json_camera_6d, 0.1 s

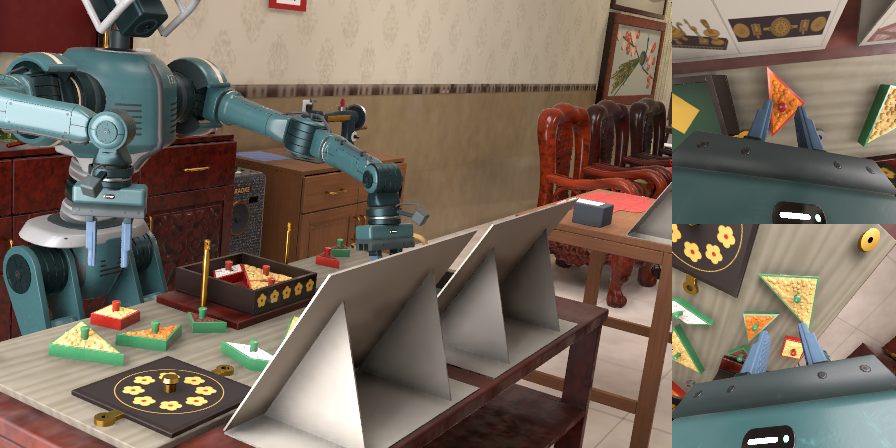R -366 55 1442, -9 97 22, -99 -6 -14, 40. L 99 121 1728, 5 100 2, -79 5 -61, 32. Base. Camera 1406, 9 -97 -22
{"right": {"position": [-0.366, 0.055, 1.442], "rotation": [0.123, 0.229, -0.966, -0.989, -0.055, -0.139], "gripper": 0.040}, "left": {"position": [0.099, 0.121, 1.728], "rotation": [0.611, -0.013, -0.792, -0.791, 0.048, -0.610], "gripper": 0.032}, "base": [0.000, 0.000, 0.000]}

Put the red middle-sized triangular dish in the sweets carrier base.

{"right": {"position": [-0.366, 0.055, 1.442], "rotation": [0.123, 0.229, -0.966, -0.989, -0.056, -0.139], "gripper": 0.040}, "left": {"position": [0.097, 0.141, 1.733], "rotation": [0.604, -0.013, -0.797, -0.796, 0.047, -0.604], "gripper": 0.032}, "base": [0.000, 0.000, 0.000]}
